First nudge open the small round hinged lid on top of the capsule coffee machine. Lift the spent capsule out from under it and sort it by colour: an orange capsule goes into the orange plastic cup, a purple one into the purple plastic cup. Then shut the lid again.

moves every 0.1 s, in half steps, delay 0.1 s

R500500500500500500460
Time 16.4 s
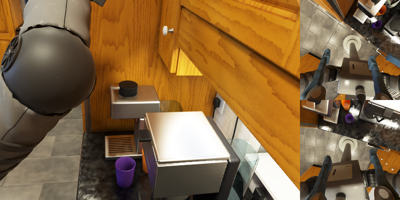C530 R453566391500600500556500417124e474532317 L419555438500600500557500418124e354526476

R501512512503500495460 L490504510500494500500
R503530530509500486460 L473510525500486500500
R504552552517500476460 L454516543500476500500
R504568571522500469462 L441520556500470500500
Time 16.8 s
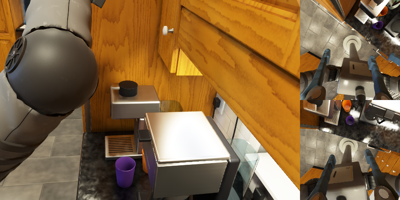C530 R453568394504600503556500417086e474533317 L417556440500600500560500420124e353527477

R503576579525500464500 L434522562500464500500
R504580583526500461500 L430524565500462500500
R504580583528498461500 L429524567500462500500
R502580584529498463500 L430524565500462502500
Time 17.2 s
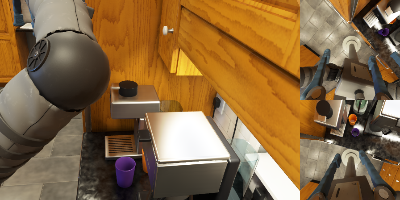C530 R454580406524596515556499417060e477535323 L407559450501600500574499433124e342531484

R505580585529498463500 L434522562500464502500
R503580585529498463500 L440520554500468502500
R504580583528498461500 L456516541500478500500
R502580584528498461500 L475510524
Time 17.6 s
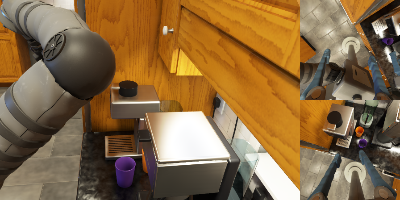C530 R455593420543585529556499417060e478536333 L396563460500600500586500449124e330537488

R503574577527498463500
R501566569524498468500 L497502503500498502500
R501548551518498478500
hold
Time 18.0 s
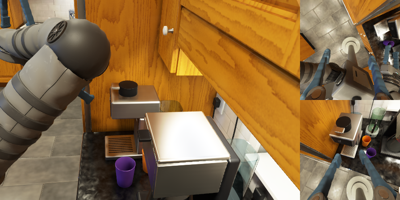C530 R455605432558571540557500418060e474536347 L394564462500600500588500452124e326539489

R503512512505500495500
hold
hold
R500500500
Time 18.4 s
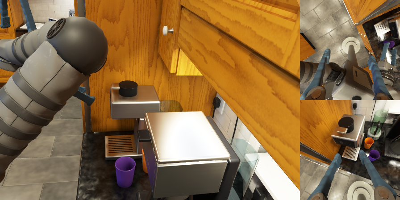C530 R455608434561567542557500418060e472536352 L394564462500600500588500452124e326539489

R503500505500502500460
R513508522500508500460
R526518541500514500460
R538526559500520500500
R546530570500524498460
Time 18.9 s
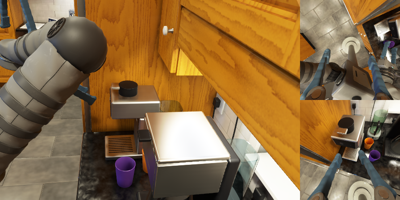C530 R457609437562567540554500416046e472537355 L394564462500600500588500452124e326539489

R549530573502526498478e482530576
R549528571502526498500
R549518561502520500500
R545504545502514500500
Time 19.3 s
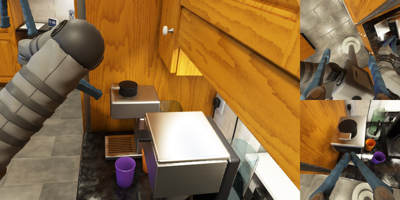C530 R464613448568567531542500409000e469541366 L394564462500600500588500452124e326539489

R541488528500508500500
R538474516
R537458510502502498500
R537446508503500495500
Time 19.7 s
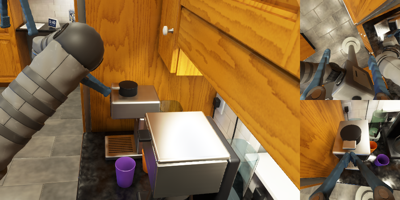C530 R471613454569567526535499406000e468543370 L394564462500600500588500452124e326539489

R541436507
R544432506503500493500
R553430509503500493500
R562430511503500493500
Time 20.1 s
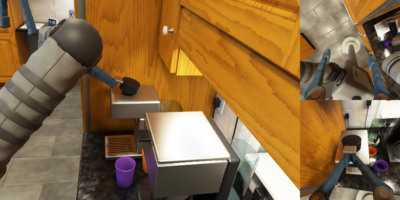C530 R477604456571565527535500406000e468540366 L394564462500600500588500452124e326539489

R571436513503500493500
R577442514503500493500e516500480
R579456513503500493500
R578468511503500493500
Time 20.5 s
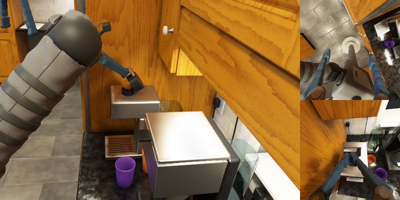C530 R488593457573563527535500406000e468538362 L394564462500600500588500452124e326539489

R574480510503500493500
R559490509503500493540
R521504503503500495540
R479518497502500498540
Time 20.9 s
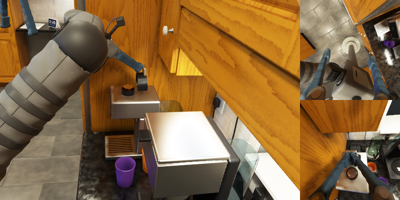C530 R500589459575560528535500406000e471540361 L394564462500600500588500452124e326539489

R437530492500500498540
R417536488500500500540
R419536487500500500538
R432530489
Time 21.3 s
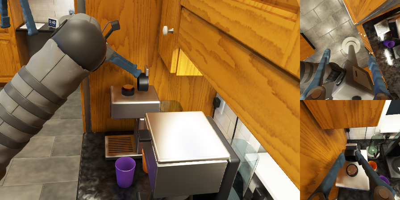C530 R493593458576559528535500406040e470539362 L394564462500600500588500452124e326539489

R457520491
hold
hold
hold
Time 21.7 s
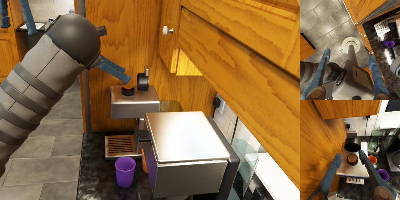C530 R485596457576558529535500406058e467538364 L394564462500600500588500452124e326539489

R498500500
hold
hold
R513514501
R523528503
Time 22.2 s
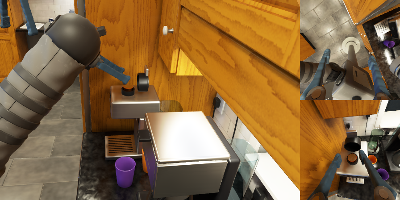C530 R484597457576559529535500406058e467538364 L394564462500600500588500452124e326539489

R532540505e526528505
R530540506
R521538503
R515532503
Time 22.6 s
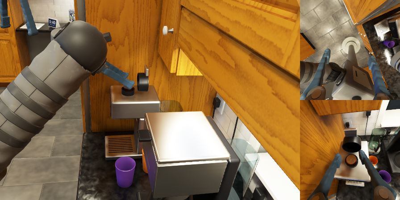C530 R489602458576559528535500406058e470541365 L394564462500600500588500452124e326539489

R508524500
hold
hold
R500502500500500500473
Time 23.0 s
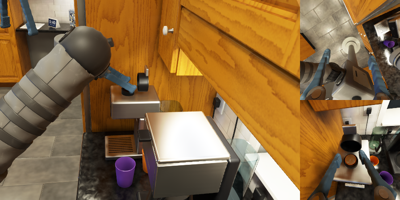C530 R490606458576559529535500406058e472543365 L394564462500600500588500452124e326539489

hold
R500500500
hold
hold
hold
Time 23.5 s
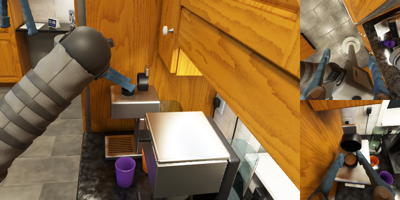C530 R490606458576559529535500406036e472544365 L394564462500600500588500452124e326539489

R500498500
R500484500
R498470500500500500493
R498458498500500500504
R496458499
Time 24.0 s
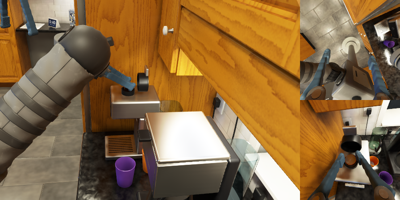C530 R490604458576559529535500406035e471543365 L394564462500600500588500452124e326539489

R498470498
hold
hold
R500498500
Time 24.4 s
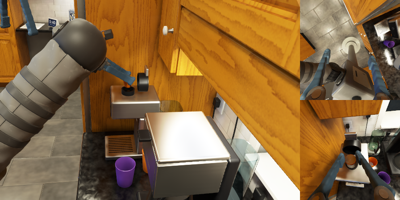C530 R490599458576559529535500406035e470540363 L394564462500600500588500452124e326539489

hold
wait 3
R505498476
R511498448
R517494412500500502500
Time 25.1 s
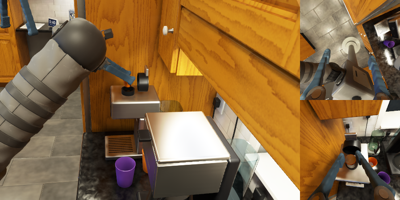C530 R490598457576559528535500406035e470540363 L394564462500600500588500452124e326539489

R522498388499502504500e539490399
R530510378
R539532381497504505500
R548564403497504505500
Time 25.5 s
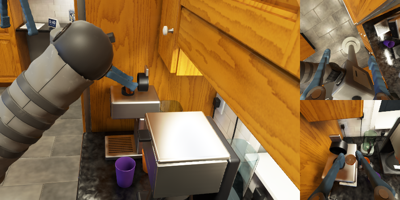C530 R493598442575560529535501406035e476538348 L394564462500600500588500452124e326539489

R552592431497504505500
R553614461497504505500
R551624482
R551628497498502502500e548572520
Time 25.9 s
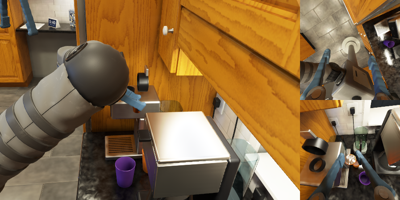C530 R501610429574562527534500406035e483544338 L394564462500600500588500452124e326539489

R550630503498502502500
R548630506499502504500
R546626506
R540608505
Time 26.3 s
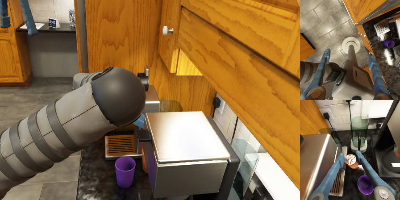C530 R510631429573563525532500405035e491555342 L394564462500600500588500452124e326539489

R532586505500500502500
R521552503
R511528502
hold
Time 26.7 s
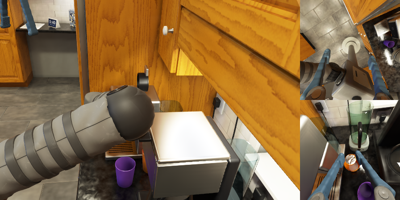C530 R515646430573564524532500405035e495564345 L394564462500600500588500452124e326539489

hold
R500500500
hold
R500508500
R502524500
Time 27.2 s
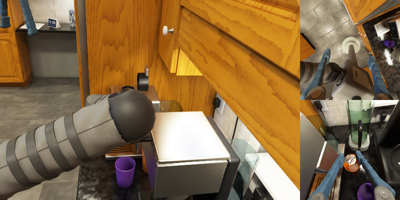C530 R516647430573564524532500405035e495565346 L394564462500600500588500452124e326539489

R502540500
R504548499
R502542500500500500510
R502528500
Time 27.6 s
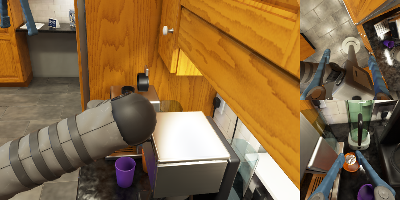C530 R516653429573564524532500405035e496568347 L394564462500600500588500452124e326539489

hold
hold
hold
hold
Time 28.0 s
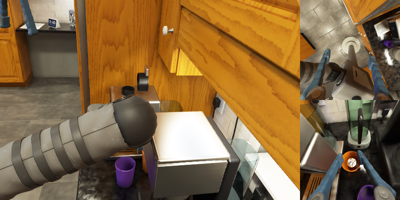C530 R516656430573564524532500405045e496570348 L394564462500600500588500452124e326539489

hold
hold
hold
hold
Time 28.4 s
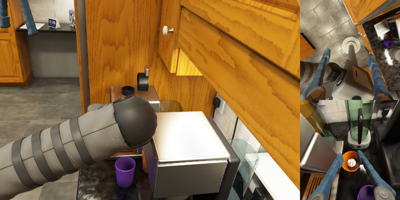C530 R516656429573564524532500405045e496570348 L394564462500600500588500452124e326539489

hold
R498472500
R496440499500500500460
R496398499500500498460e485446469
R496372499502498498460
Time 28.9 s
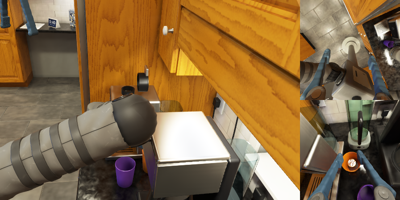C530 R516653429573564524532500405045e496568347 L394564462500600500588500452124e326539489

R498356498501498496500
R498350500501498496500
R498348500501498496500
R500348502501498496500
